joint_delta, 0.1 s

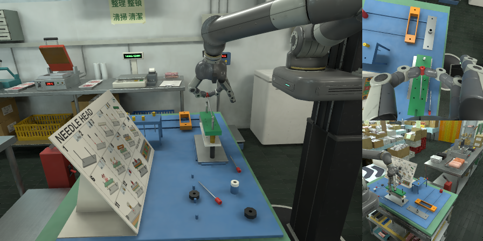R joints -87 74 -90 131 -106 -69 -22, 442 -2 221, 4 -49 -87, -99 -12 2, 7, tips 0 -17 157, 30 99 175, 0 13 160, -30 99 175. Torso joints 884. Base. Camera 541 902 458, 1 -94 -35, -100 0 -3

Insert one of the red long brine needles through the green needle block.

R447616494442419439677493t500503498i500500500m500495497r500500500 B500500500
